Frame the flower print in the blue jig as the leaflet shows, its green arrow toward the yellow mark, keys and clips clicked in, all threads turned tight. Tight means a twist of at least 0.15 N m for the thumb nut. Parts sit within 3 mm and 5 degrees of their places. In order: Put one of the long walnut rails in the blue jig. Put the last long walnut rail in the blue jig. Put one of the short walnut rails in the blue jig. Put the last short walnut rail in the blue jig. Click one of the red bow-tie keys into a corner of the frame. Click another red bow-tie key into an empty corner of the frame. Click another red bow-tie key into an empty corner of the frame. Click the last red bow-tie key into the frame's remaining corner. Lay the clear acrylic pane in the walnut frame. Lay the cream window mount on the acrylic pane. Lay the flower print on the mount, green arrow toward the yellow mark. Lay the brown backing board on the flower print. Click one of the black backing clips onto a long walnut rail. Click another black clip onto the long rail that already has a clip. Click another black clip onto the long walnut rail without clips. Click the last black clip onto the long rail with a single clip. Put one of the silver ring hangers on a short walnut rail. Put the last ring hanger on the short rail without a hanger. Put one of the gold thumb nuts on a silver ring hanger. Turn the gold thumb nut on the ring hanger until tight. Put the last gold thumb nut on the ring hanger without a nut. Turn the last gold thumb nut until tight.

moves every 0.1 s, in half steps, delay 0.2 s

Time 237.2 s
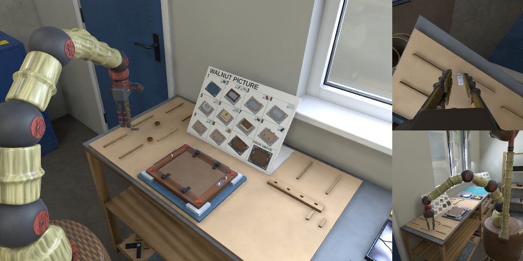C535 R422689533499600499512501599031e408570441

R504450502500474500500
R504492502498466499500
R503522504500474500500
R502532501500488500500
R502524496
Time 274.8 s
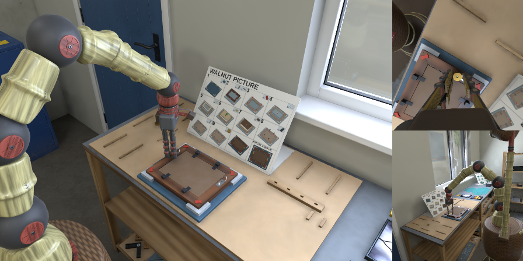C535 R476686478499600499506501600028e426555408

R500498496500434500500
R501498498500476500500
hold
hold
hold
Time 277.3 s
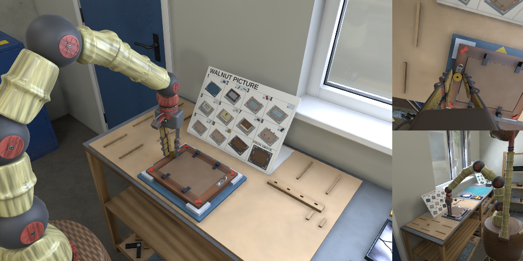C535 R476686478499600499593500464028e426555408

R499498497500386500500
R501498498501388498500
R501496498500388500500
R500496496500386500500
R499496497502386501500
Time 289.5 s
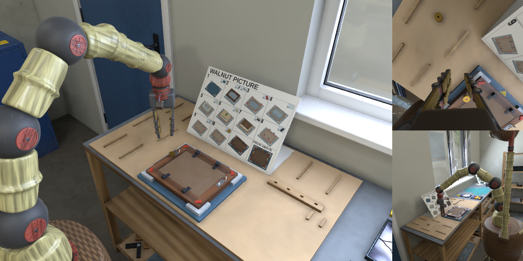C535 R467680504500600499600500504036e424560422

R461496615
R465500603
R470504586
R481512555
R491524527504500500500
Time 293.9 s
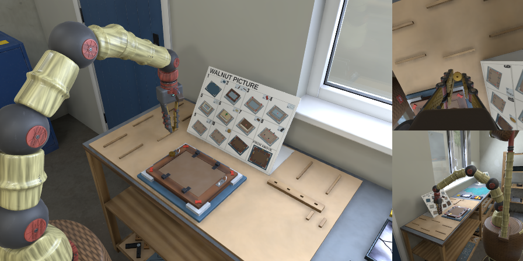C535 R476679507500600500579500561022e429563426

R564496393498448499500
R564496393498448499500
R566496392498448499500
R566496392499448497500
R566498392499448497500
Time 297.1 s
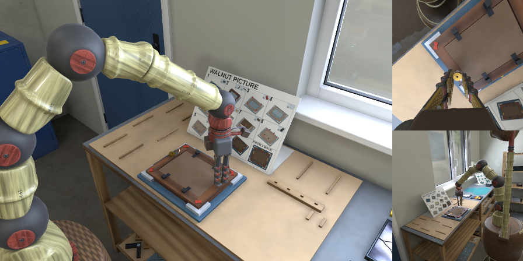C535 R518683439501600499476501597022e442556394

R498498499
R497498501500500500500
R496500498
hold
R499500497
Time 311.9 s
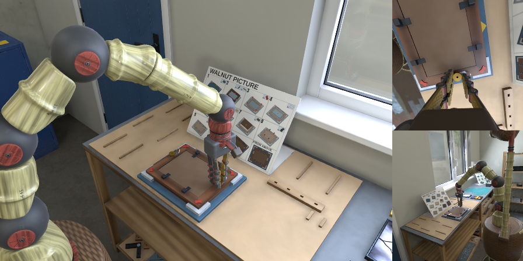C535 R518686439501600499586500551022e443557395

R498496499503606499500
R498496499503606499510
R498496499503606499507
R497496501503598499500
R499496502500562500500
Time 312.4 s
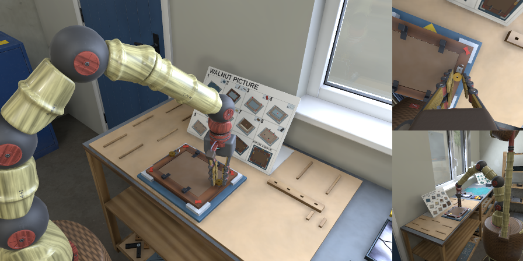C535 R518686439501600499590499457022e443557394

R498498499500524500500
hold
hold
hold
hold
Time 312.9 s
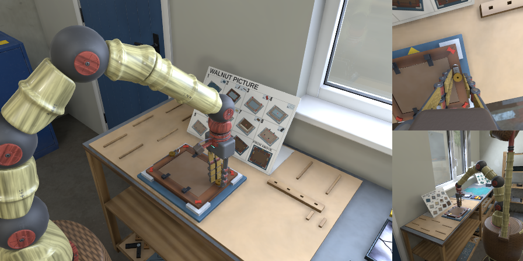C535 R518686439501600499560499420029e443557395

R498496499500456500500
R498496499499412502500
R498496499497396501500
R498498499498394499500
R498498499500394500500
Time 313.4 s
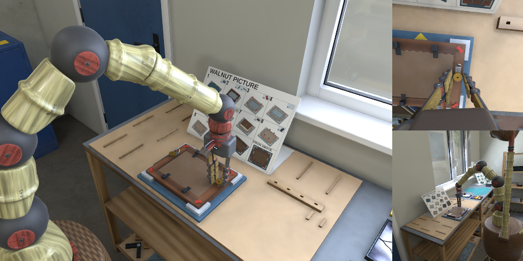C535 R518686439500600499587499451029e444557394

R498496499500394500500
R498496499498394499500
R498496499498394499500
R498498499497394501500
R498498499499394502500
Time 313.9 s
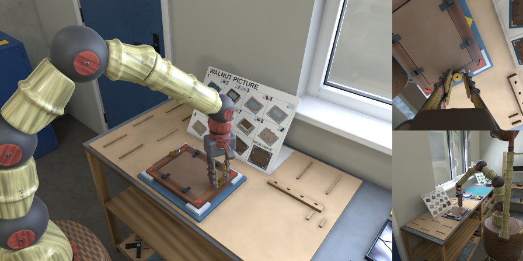C535 R518686439501600499589499545029e443556394

R498498499500394500500
R498496499500394500487
R498496499498394499500
R498496499498410499500
R498496499500482500500
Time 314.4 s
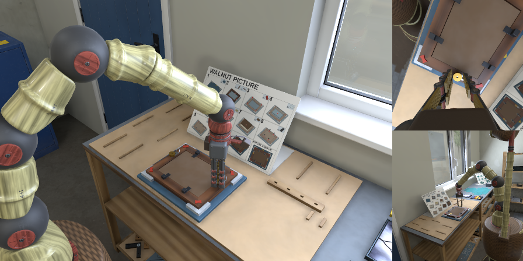C535 R518686439501600500512500599029e443557394

R498496499502560501500
R498496499502598501500
R498496499501606498500
R498496499501606498490
R498496499503606499500
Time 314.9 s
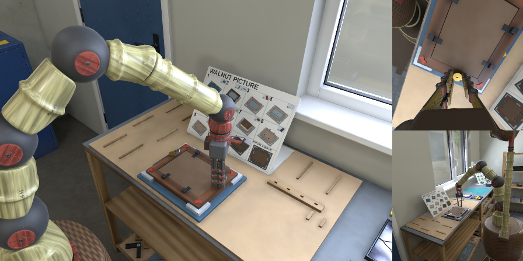C535 R518686439500600500534500594022e444557395

R498496499503606499500
R498496499503606499500
R498496499503606499500
R498496499503606499500
R498496499501606498500
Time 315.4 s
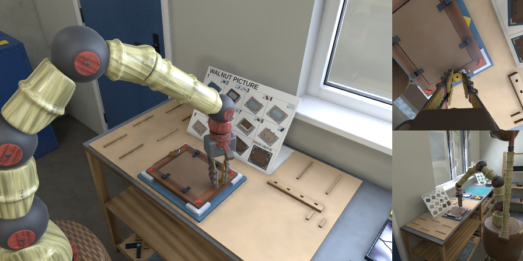C535 R518686439501600499597499524022e443557395

R497496501501606498510
R499496502503606499507
R500496500503592499500
R500496500502518501500
R500496500500440500500
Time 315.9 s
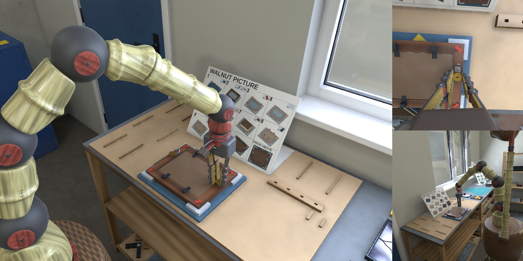C535 R518686439501600499574499433022e443557395

R498496499500402500500
R496496498500394500500
R496496498498394499500
R498498499498394499500
R498498499498394499500
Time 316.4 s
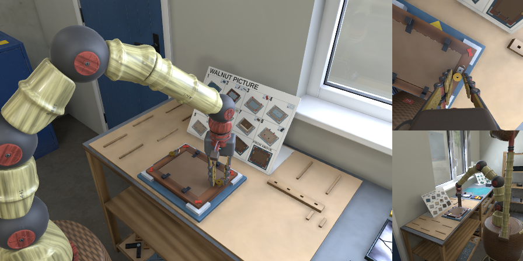C535 R518686439501600500599499488029e444557394

R498498499499394502500
R498496499499394502500
R500496500498394499500
R498496499498394499500
R496498498500394500487
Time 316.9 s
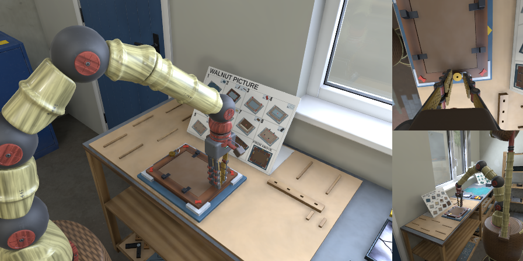C535 R518686439501600499565500576029e444557395

R498498499500394500500
R498496499498402499500
R498496499498438499500
hold
hold
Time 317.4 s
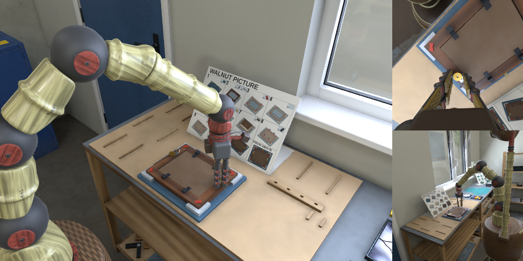C535 R518686439501600499478501598026e443556394

hold
R498498499500500500500
R498498499500500500490
hold
hold
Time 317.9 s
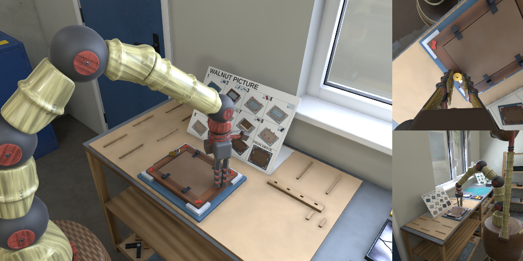C535 R518686439501600499475501597022e443556395

R498496499502544501500
R498496499502586501500
R498496499502604501500
R498496499501606498500
R498496499501606498500
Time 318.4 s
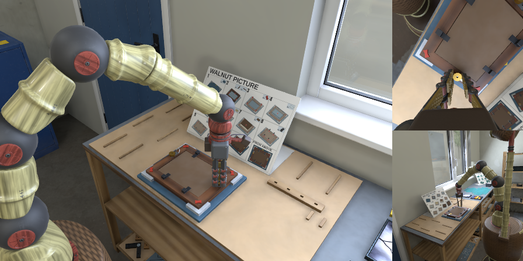C535 R518686439501600500515500599022e443556394

R498496499503606499500
R498496499503606499500
R498496499503606499500
R498496499501606498500
R498496499503606499500
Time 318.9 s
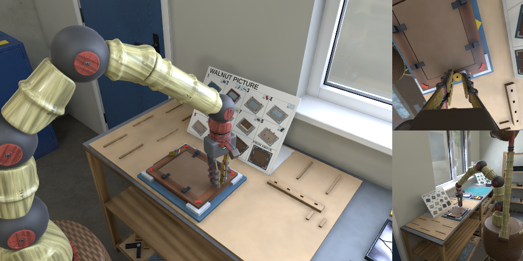C535 R518686439501600499591500542022e443557395

R498496499503606499500
R498496499503606499510
R498496499500606500507
R500496500500592500500
R500496500501518498500
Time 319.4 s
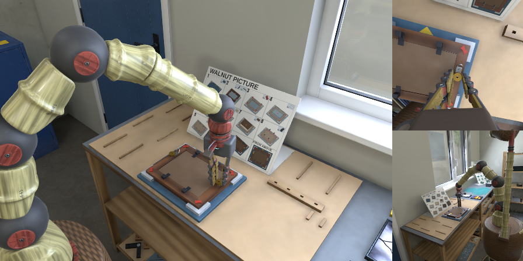C535 R518686439501600500585499448022e443556394

R498496499500440500500
R496498498500402500500
R498498499500394500500
R498498499497394501500
R498496499497394501500
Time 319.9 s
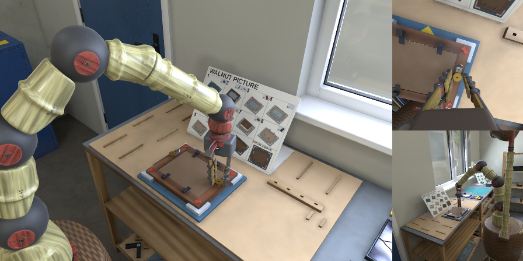C535 R518686439501600500595499468029e443557394

R498496499500394500500
R498496499500394500500
R498496499498394499500
R498498499498394499500
R498498499499394502500
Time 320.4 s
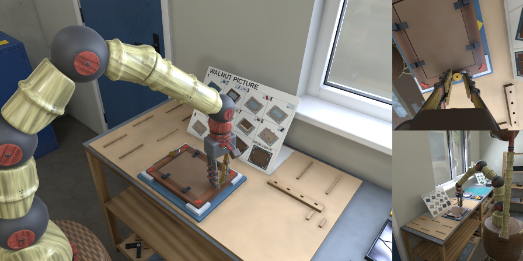C535 R518686439501600500579500562029e443556394

R498496499499394502487
R498496499498394499500
R496496498498408499500
R496498498500482500500
R498498499503560499500
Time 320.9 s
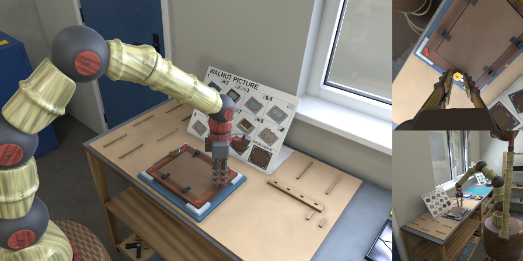C535 R518686439501600499493501600029e444557395

R500498500503598499500
R500498500502606501500
R500498500500608500500
R498498499501606498490
R498496499501606498500
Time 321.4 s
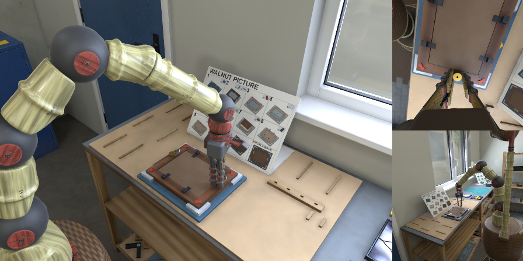C535 R518686439500600500552500586022e444557395

R498496499503606499500
R498496499503606499500
R498496499503606499500
R498496499503606499500
R498496499503606499510
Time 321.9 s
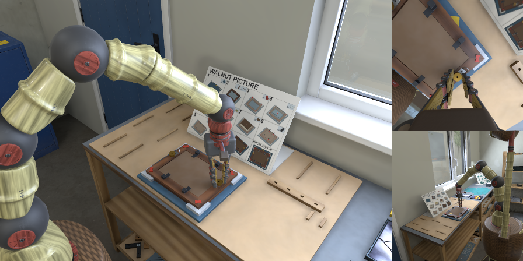C535 R518686439501600499600499504022e443557395

R498496499503606499507
R498496499502598501500
R498496499500562500500
R498498499500524500500
hold
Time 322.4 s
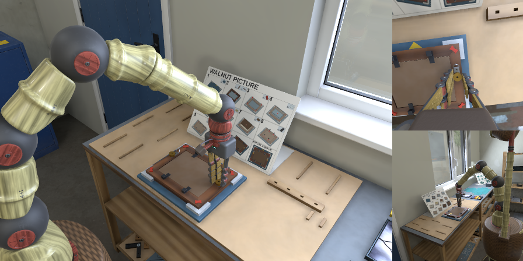C535 R518686439501600499564499423025e444557395

hold
R498496499
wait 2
R498496499500456500500
R498496499500412500500
R498496499500396500500
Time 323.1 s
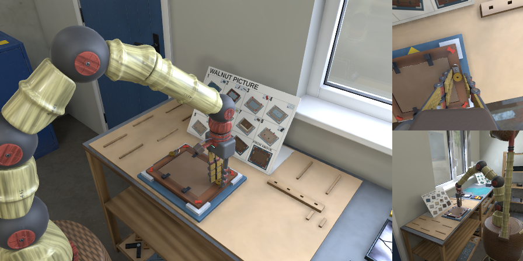C535 R518686439501600499563499422029e444557395

R498498499498394499500
R498498499498394499500
R498498499498394499500
R498496499500394500500
R498496499499394502500
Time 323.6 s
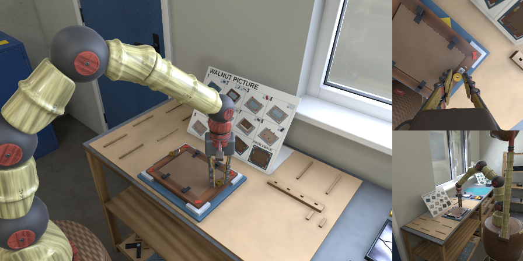C535 R518686439501600499600499507029e443557395

R498496499497394501500
R498498499498394499500
R498498499500394500500
R498496499500394500487
R498496499498394499500
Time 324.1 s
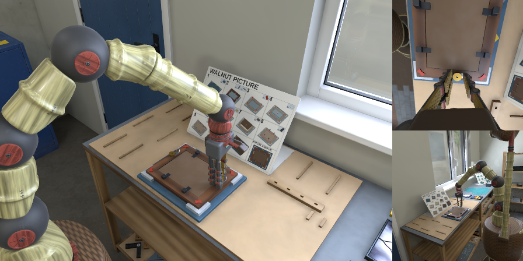C535 R518686439501600499549500587029e444557395

R498496499498410499500
R498496499500482500500
R498496499502560501500
R498496499502598501500
R498496499501606498500
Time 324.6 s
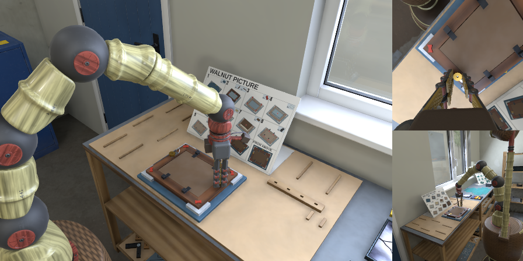C535 R518686439501600499496501600023e443556395

R498496499501606498500
R498496499503606499490
R498496499503606499500
R500496500503606499500
R500496500503606499500
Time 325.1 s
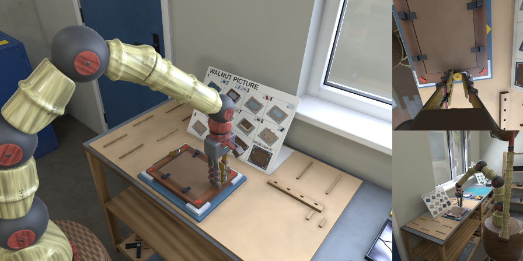C535 R518686439501600499581500559022e443557395

R500496500503606499500
R499496502501606498500
R500496500501606498510
R500496500503606499506
R500496500503592499500
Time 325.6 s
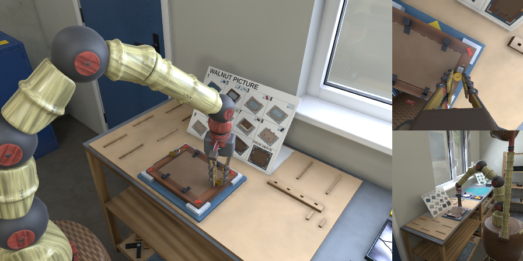C535 R518686439501600499594499466022e444557395

R500496500501518498500
R500496500501440498500
R498496499500402500500
R496496498498394499500
R498498499498394499500
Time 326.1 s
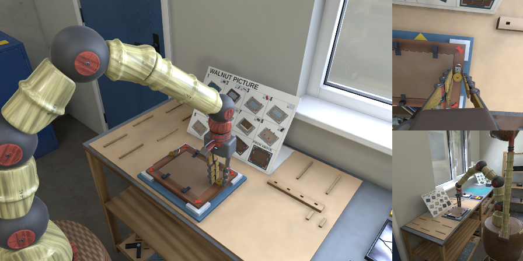C535 R518686439501600500587499451028e444557395

R498498499499394502500
R498496499499394502500
R498496499498394499500
R498498499498394499500
R498498499500394500500
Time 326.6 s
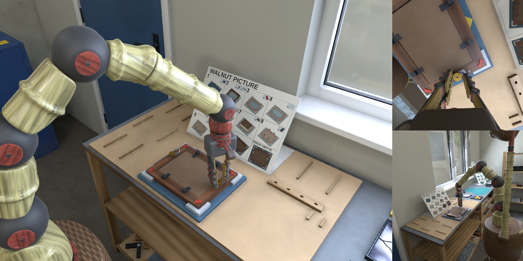C535 R518686439500600499589500545028e444557395

R498496499500394500500
R498496499498394499488
R498496499498394499500
R498498499499402502500
R498496499499438502500
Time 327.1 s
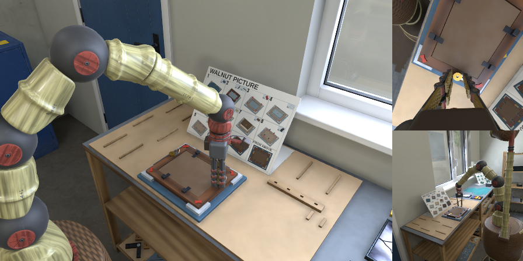C535 R518686439501600499512500599028e443556394

hold
hold
hold
hold
R498496499501500498490
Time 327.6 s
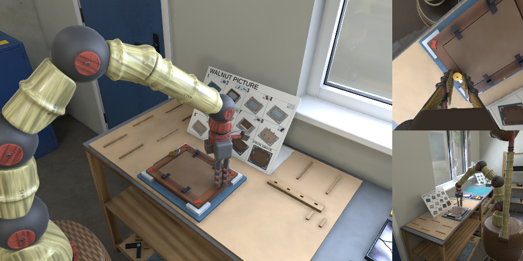C535 R518686439500600499475501597023e444557395

hold
R498496499500500500500
hold
hold
R498496499500544500500
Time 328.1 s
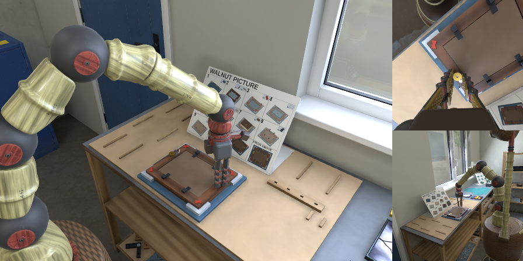C535 R518686439501600500475501597022e443556395

R498496499501588498500
R498496499501604498500
R498496499503604499500
R498496499503606499500
R498496499503606499500
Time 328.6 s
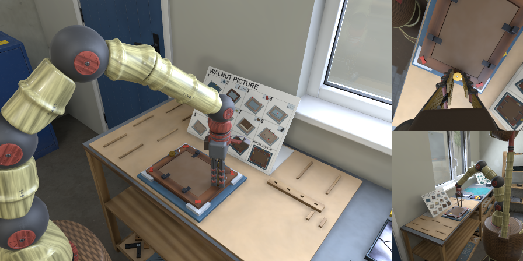C535 R518686439501600499534501594022e443557395

R498496499503606499500
R498496499503606499500
R498496499503606499500
R497496501503606499500
R497496501503606499500
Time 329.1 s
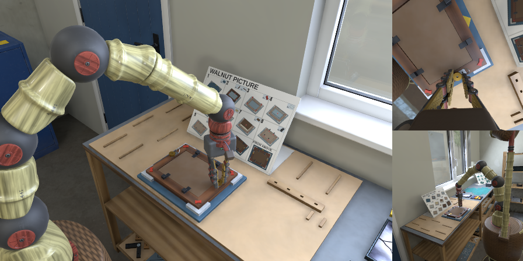C535 R518686439501600499597499524022e444557395

R497496501503606499510
R499496502503606499506
R499496502503592499500
R499496502500518500500
R499496502500440500500
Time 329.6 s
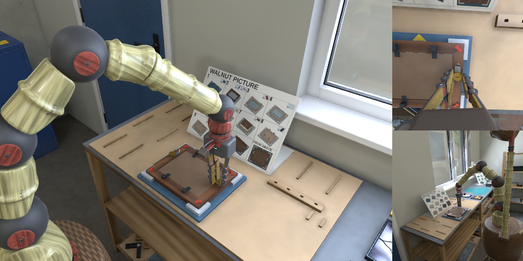C535 R518686439501600499574499433022e443557395

R498498499500402500500
R497496496500394500500
R499496497499394502500
R498496499497394501500
R498498499498394499500
